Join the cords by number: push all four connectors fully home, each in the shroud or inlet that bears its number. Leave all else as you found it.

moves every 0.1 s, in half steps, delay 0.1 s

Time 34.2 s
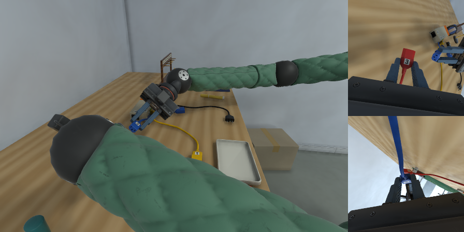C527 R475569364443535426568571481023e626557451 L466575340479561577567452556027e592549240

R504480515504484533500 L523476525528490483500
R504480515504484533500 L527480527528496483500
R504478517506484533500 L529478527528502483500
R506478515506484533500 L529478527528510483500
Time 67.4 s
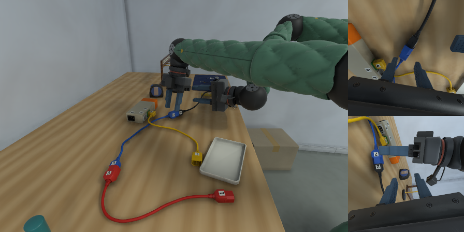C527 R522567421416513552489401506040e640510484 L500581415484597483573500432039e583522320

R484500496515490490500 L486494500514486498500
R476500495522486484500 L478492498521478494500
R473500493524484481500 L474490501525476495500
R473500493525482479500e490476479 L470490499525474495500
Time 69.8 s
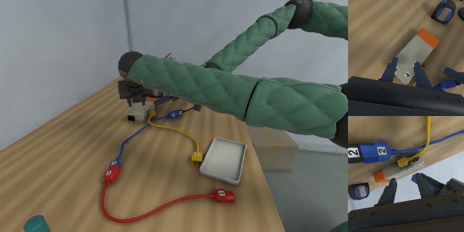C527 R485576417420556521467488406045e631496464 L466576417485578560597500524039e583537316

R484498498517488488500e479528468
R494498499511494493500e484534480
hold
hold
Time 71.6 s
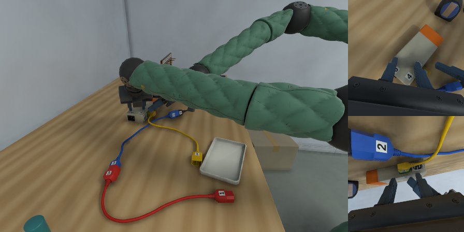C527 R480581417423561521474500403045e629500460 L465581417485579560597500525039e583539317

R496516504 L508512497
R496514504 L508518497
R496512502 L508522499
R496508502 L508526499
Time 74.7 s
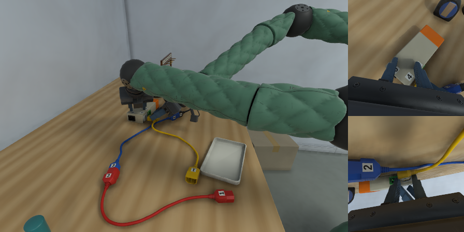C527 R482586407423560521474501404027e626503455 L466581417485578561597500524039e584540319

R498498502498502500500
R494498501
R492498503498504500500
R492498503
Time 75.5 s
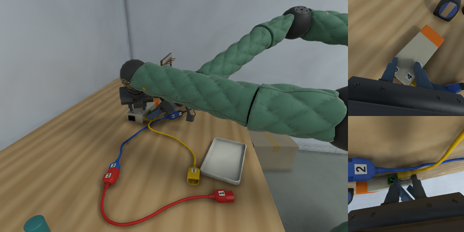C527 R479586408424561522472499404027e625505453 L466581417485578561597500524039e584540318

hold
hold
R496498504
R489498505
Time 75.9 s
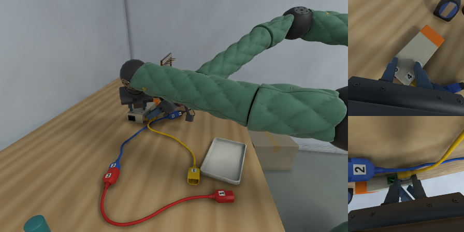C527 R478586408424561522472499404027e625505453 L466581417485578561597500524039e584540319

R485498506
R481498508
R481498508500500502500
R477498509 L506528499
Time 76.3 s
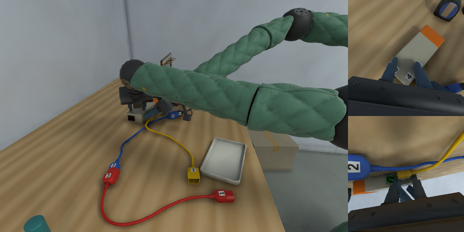C527 R476586409424562522472499404027e624506451 L465581417484578561597500524039e584540319

R477498509
R479498510
hold
hold
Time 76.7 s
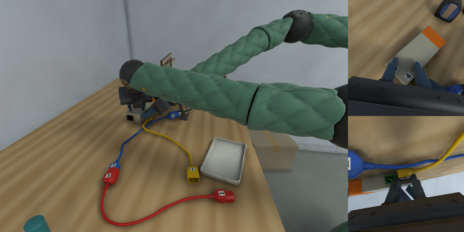C527 R474586410425562522471499404023e623508450 L465581418484577561597500525037e584540320

hold
R496500504
R502498502
R506498501
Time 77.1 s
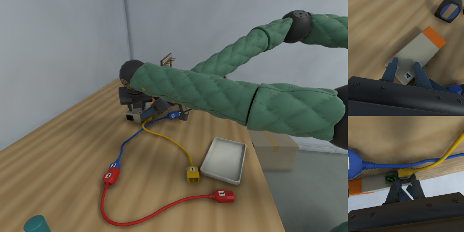C527 R474586410424561522471499404023e623508450 L465581418484577561597500525038e584540319

R510498499500500500512e495510489
R510498497500500500500
R510498497
L508528497
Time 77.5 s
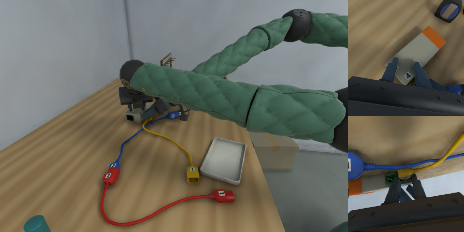C527 R474586409424561522471499404035e623507450 L465581418484577561597500525038e583540318

R506498501
R523498494
R540496488500504500500 L510528497
R550506483500506498500
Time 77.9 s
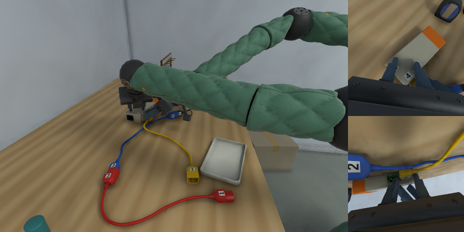C527 R477585409424560523471499404035e624506452 L465581418484577561597500525038e584540319

R548516485500506498500
R529512493
R510504497500502500500
hold
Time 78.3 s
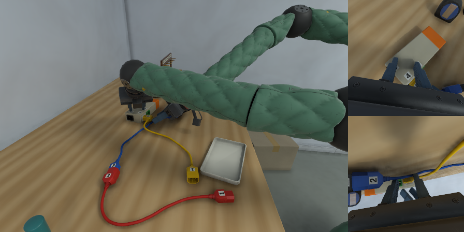C527 R485588406425561525467499405035e626503455 L465581418484577561597500525038e583540318

R502498500500500500465
hold
hold
hold
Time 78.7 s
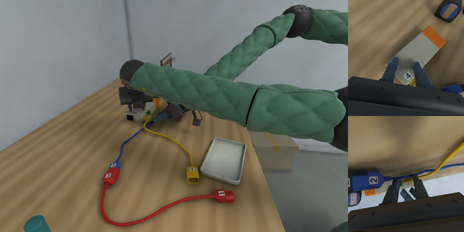C527 R485588406425561525467499405021e626503455 L465581418484577561597500525038e583540318

hold
hold
R500498500
R496504502
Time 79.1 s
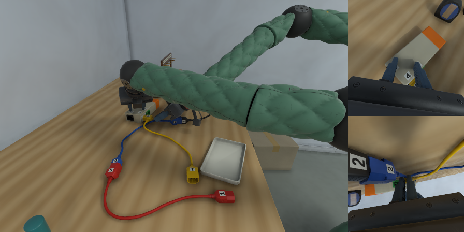C527 R485588406425561525468499405005e626503455 L465581418484577561597500525038e583540318

R492510503e488526481
R489508505e486526478
R489502505e490522481
R489500507
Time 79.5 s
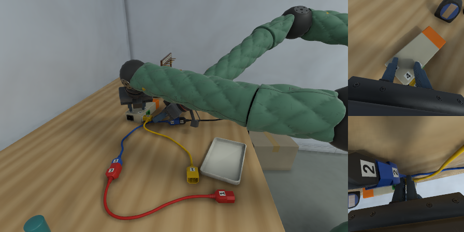C527 R483589406425561525467499405005e625504453 L465581418484577561597500525038e584540318

R487498507
R485498506
R483498510
R479500512
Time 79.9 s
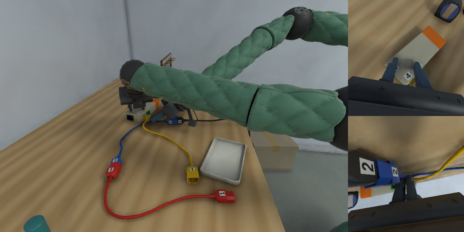C527 R481589407425562525468499405005e624505452 L465581418484577561597500525038e584540319

R478500514
hold
R489500511
hold
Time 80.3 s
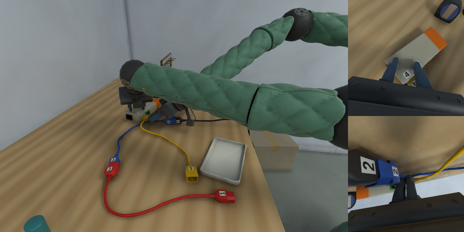C527 R480589407425562525468499405005e624506451 L465581418484577561597500525038e584540320

hold
hold
hold
hold
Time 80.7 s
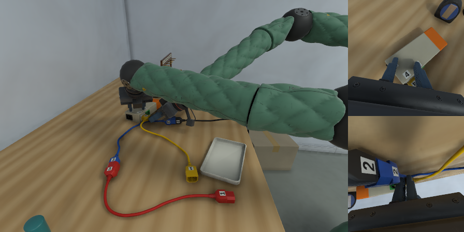C527 R480589407425562525468499405005e624507451 L465581418484577561597500525038e584540320

hold
hold
hold
R487500513
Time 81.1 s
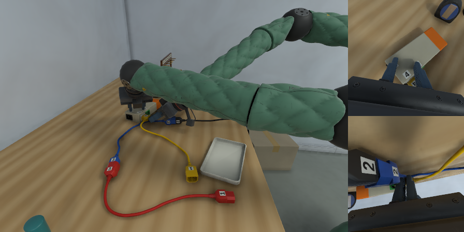C527 R480589407425562525468499405005e624507451 L465581418484577562597500525038e584540320

R483500512
hold
hold
hold
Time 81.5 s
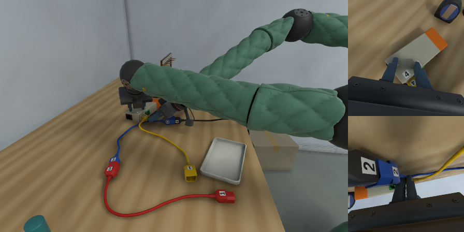C527 R479589407425562525468499405005e624507450 L465581418484577562597500525038e584540320

hold
hold
hold
hold
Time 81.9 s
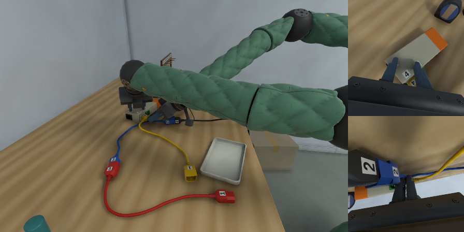C527 R479589407425562525468499405005e624507450 L465581418484577562597500525038e584540320

hold
hold
hold
hold
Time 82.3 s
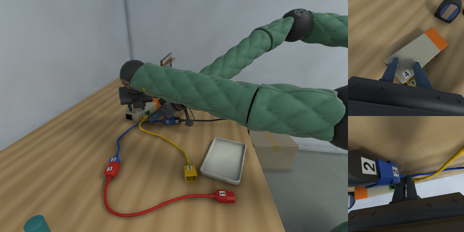C527 R479589407425562525468499405005e624507450 L465581418484577562597500525038e584540320

hold
hold
hold
hold
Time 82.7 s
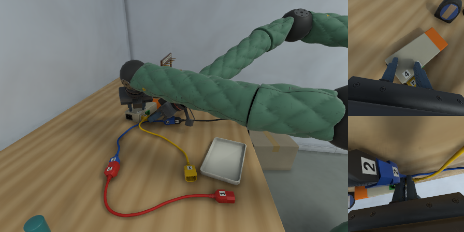C527 R479589407425562525468499405005e624507450 L465581418484577562597500525038e584540320

hold
hold
hold
R499500508
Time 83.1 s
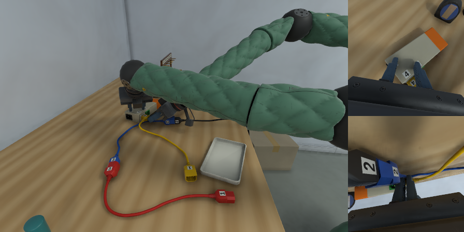C527 R479589407425562525468499405005e624507450 L465581418484577562597500525038e584540320

R509500505
R526498499
R540488488500500500540 L511524495
R542458487500500500540e509472511 L511506495
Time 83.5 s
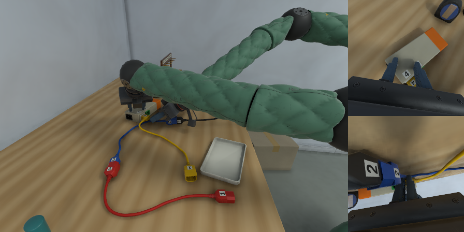C527 R484588407425561525468499405005e625504454 L465581418484577561597500525038e583540319

R538428488500500500540e513454509 L511484495
R533408490500500500540 L511462495
R529408493500502500526 L510446497e507464543
R523422494 L510460497
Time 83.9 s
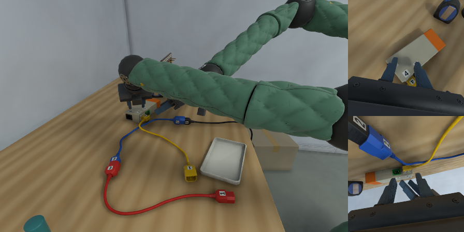C527 R489575405425561525468499405045e629494457 L465578417485579560597500525039e583538317

R517442496
R508470499 L506496499
hold
L506498499
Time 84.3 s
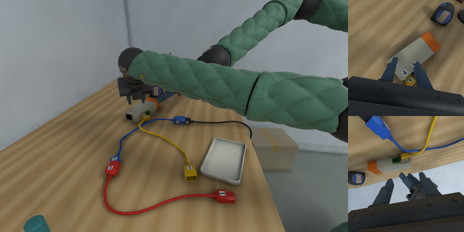C527 R492565404425561526467499406060e632487459 L465574417485579560597500525039e583535317

hold
hold
hold
hold
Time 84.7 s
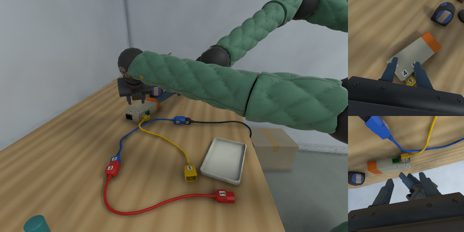C527 R492565404425561526467499406060e632487459 L465574417485579560597500525039e583535317

hold
hold
hold
R504496500
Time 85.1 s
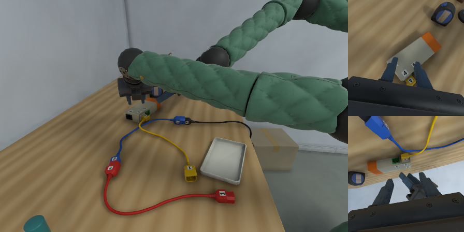C527 R492565404425561526467499406060e632487459 L465574417485579560597500525039e583535317

hold
hold
hold
hold
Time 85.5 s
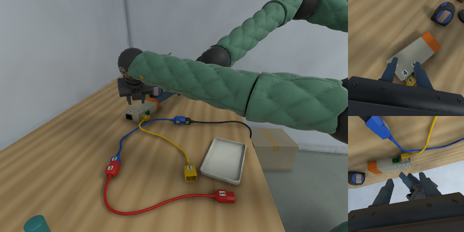C527 R492565404425561526467499406060e632486459 L465574417485579560597500525039e583535317

hold
hold
hold
hold
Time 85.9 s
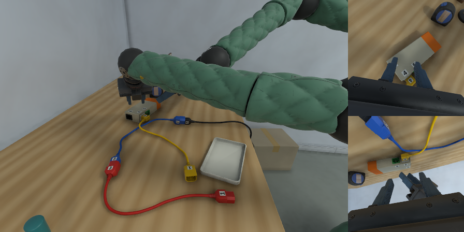C527 R492565404425561526467499406060e632487459 L465574417485579560597500525039e583535317

hold
hold
hold
hold
R509496495491502495484 L510492485498492498500
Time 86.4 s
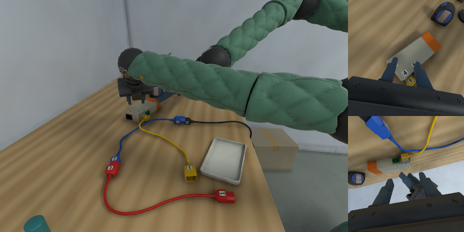C527 R492565404425561526467499406060e632487459 L465574417485579560597500525039e583535317

R513496489481506490500 L511490471498482496500
R518496484475508487500 L509488455499476492500
R521496478471510487500 L512488449499472490500
R521496478470512485500 L514488445497470488500
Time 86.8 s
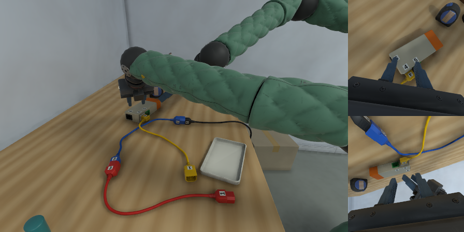C527 R494564401431570519462488408044e632488462 L467573410480580556592496538039e581536302

R521496478468512482500e490532499 L516488447497470488500e498496464
R523494478468512484500 L516488447499468488500e498490462
R523492478468512484500 L516488445499468488500e500498466
R523492476468510484500 L514486445497470488500e503496472
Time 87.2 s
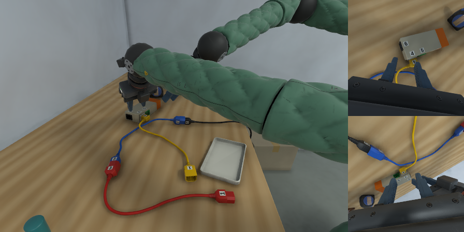C527 R499564396441580507451472417044e633491464 L469572398475583550580489560039e580533286

R521494476468510484500 L514488445497470488500e500498478
R521494478468512484500 L514488445497468488500e503496476
R523492478468512482500 L516490443497468488500
R523492474468512482500 L516488443497468488500
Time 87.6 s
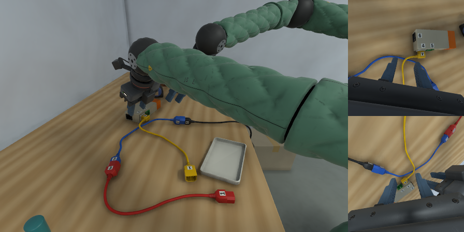C527 R502563391451587492440460430044e633496468 L472570386471586542562483577039e581530275

R521494470468512482500 L518488444497468488500
R518500468470512483500 L521490442497470488500
R516508464472512479500 L527492439495470487500
R515512457472514477500e477550471 L542500430494472485500e510496463
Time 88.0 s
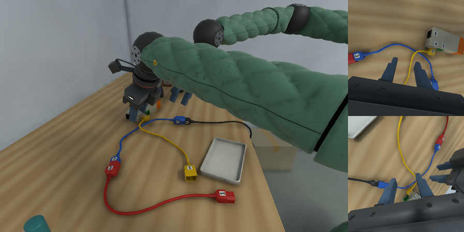C527 R506563385460589477430455445044e633502469 L475568375470589534543481588039e582529267

R515518453474514477500e475550467 L556508428492474485500e511498451
R514518449475514475500e474552461 L569512425491478487500e512502443
R514524447475514473500 L574516430489484487500e518508444
R510522449477514473500 L576518434489488487500e515508451
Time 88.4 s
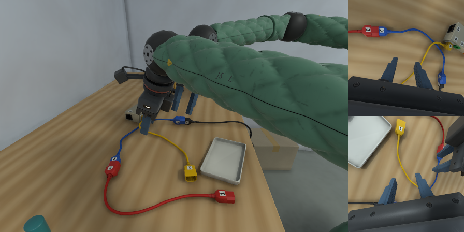C527 R509568373475589461416461464044e628511464 L488571357474594522521483596039e587526248

R510524449477512473500 L575522438489490487500e517512454
R510524447477512475500 L578522434489490487500e520510450
R512522447477514475500 L578520434489490487500e521510452
R512522447477514473500 L580520434489490487500e521508454
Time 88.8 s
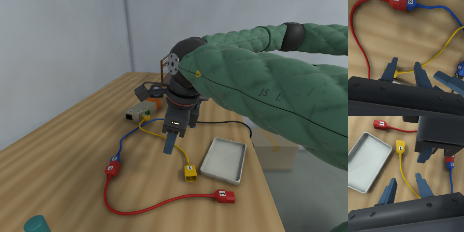C527 R510573363487585449407471476044e626518459 L501576344480597514512488599039e591526237

R510520445477514473500 L580520436489490487500
R510526449477514475500 L578520436489490487500
R509518451477514475500 L573520440489492487500
R509516457480512478500 L564516451491492489500
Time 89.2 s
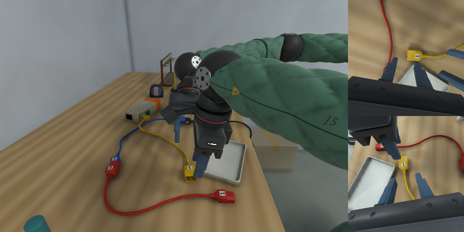C527 R512579349498576434401490492044e622532451 L520581328489599504502496600039e600528220

R508512467486508482500 L551512461493494491500e515506477
R506504483491504491500 L528504479e505502492
R503498494 L513500493
hold
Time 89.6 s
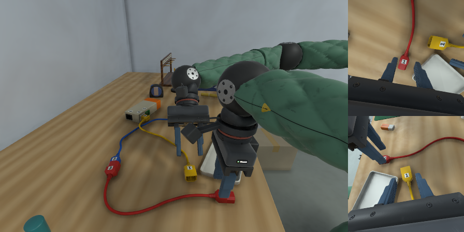C527 R513582343502569428400501498044e622537448 L528584321493600500499500600039e603527216

R502496502
hold
hold
hold
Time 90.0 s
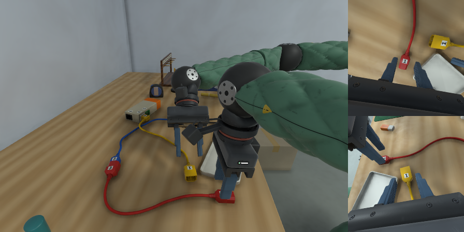C527 R513582343502569428400500498044e622536448 L528584321494600500499500600039e603527216

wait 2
R504496502500500500492
hold
L502496502
hold
R502506502500498500500 L502500500500502500500
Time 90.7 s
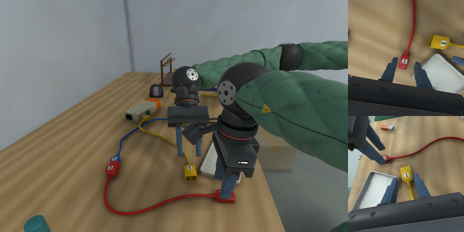C527 R513582343502569428400501498036e622536448 L528584321494600500499500600039e603527216

R499524506500494502500e492520465 L504506500500508502500
R500534500500494502500 L502516500500510502500
R502526486500496500500 L502526500500506502500
R504518480 L502530500
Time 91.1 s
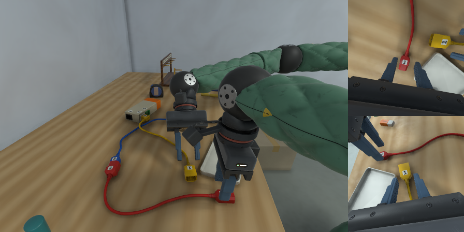C527 R512587343504569428400500494036e621539444 L528587321493600500504500600039e603529215

R504512480 L502522500
R503506490 L502512502
R504500496
hold
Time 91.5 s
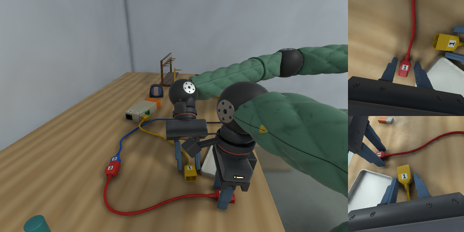C527 R512590340505569428400500494036e621541443 L528592321493600500504500600039e603531216

hold
R502496500500500500464 L502498500500502500461
hold
hold
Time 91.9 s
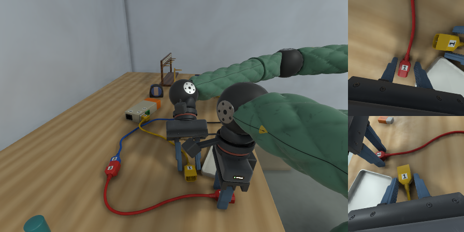C527 R512590340505569428400500494035e620541442 L528592321493600501505500600039e603531216

hold
hold
hold
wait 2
R504474502 L502468502500498502500
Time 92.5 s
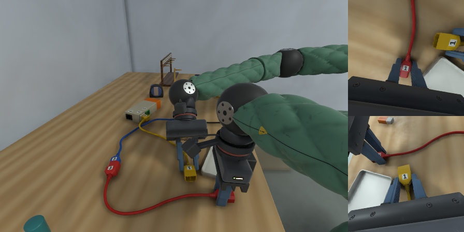C527 R512590339505569428400500494027e620541442 L528592321493600501505500600023e603531216

R504452502500502498500 L500442504504496502500
R503444508499504490500e491482473 L493444511515492506500
R502454514496508479500e492490467 L484464518525486511500e505504489
R500468518493512471500e490502463 L475476521531484513500
